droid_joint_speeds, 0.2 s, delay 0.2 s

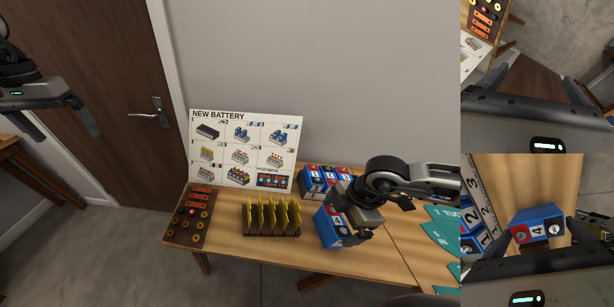R joints 90 93 -117 132 -109 71 143, 264 -355 88, 0 0 -100, -98 19 0, 110. L joints 105 53 -90 83 -82 103 -149, 490 320 322, 0 0 -100, 0 100 0, 110. Torso joints 455. Base. Camera 122 -14 535, 73 -13 -67, -17 -98 0

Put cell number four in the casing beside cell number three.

[-0.02, -0.02, -0.02, -0.02, -0.02, -0.04, 0.02, 0.00, 0.00, 0.00, 0.00, 0.00, 0.00, 0.00, 0.00, 0.00, 0.000, 0.000, 0.000, 0.00]
